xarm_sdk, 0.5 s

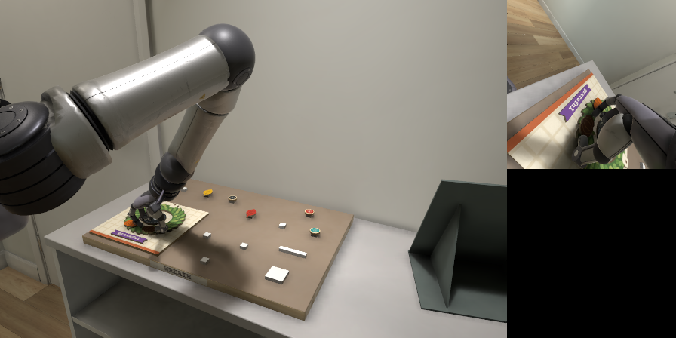R 401 -7 32, 8 0 -100, 0 100 0, 24, tips 14 14 90, 14 64 92, 5 37 55, -8 34 49. Base. Camera -170 -552 495, 83 40 -38, 44 -90 0
arm.set_servo_cartesian([401.5, -7.4, 31.9, -179.8, 4.4, 179.8])
arm.set_gripper_position(254)
arm.move_thumb(13.5, 13.7, 90.4)
arm.move_index(14.0, 63.8, 91.6)
arm.move_middle(5.2, 37.0, 54.8)
arm.move_ring(-8.4, 34.4, 49.0)
base.move(0.0, 0.0, 0.0)

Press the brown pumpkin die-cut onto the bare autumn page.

arm.set_servo_cartesian([400.7, -31.9, 39.6, -174.3, 4.2, 179.7])
arm.set_gripper_position(250)
arm.move_thumb(13.5, 14.7, 90.4)
arm.move_index(13.0, 64.3, 91.7)
arm.move_middle(5.2, 36.9, 60.9)
arm.move_ring(-8.4, 33.4, 54.0)
base.move(-0.1, 0.0, 0.0)
